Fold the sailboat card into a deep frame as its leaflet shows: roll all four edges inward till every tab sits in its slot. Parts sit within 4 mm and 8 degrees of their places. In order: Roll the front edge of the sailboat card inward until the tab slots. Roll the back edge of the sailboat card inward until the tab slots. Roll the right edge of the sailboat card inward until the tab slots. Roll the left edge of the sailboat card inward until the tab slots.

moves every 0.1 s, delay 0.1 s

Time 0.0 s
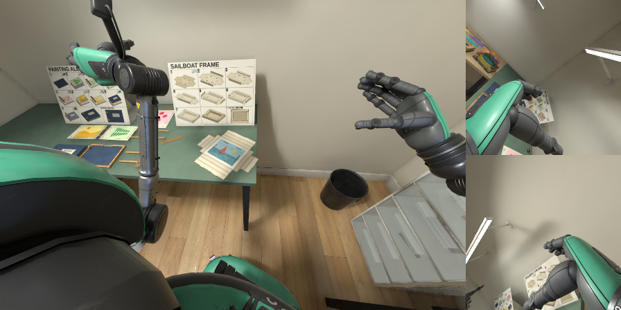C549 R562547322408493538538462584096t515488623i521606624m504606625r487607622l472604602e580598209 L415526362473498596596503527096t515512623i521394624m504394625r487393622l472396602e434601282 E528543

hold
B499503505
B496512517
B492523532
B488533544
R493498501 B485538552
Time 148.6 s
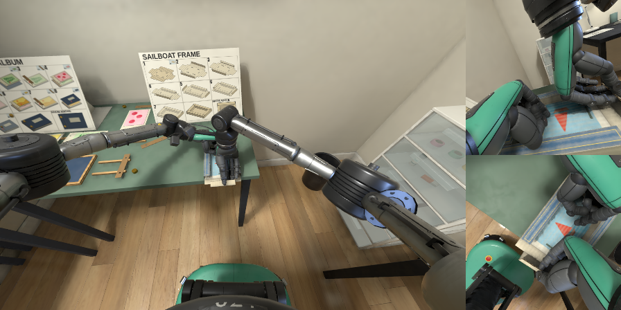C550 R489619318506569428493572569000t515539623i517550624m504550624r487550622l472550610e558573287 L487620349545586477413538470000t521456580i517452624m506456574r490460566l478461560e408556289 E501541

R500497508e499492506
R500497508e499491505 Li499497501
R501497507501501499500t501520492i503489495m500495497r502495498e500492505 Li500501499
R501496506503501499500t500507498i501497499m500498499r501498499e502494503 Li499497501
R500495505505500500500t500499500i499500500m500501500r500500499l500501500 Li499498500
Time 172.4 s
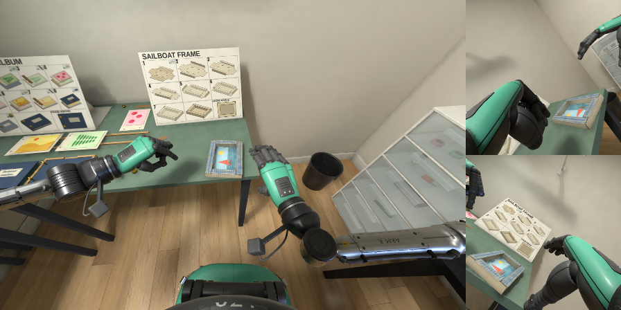C551 R514595312479568571481426565096t515488623i521605624m504606626r488607621l472604602e612558259 L452591322551574544444567451000t521456580i517452624m506456574r490460566l478461560e368536231 E501541

hold
hold
hold
hold
hold
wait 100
done
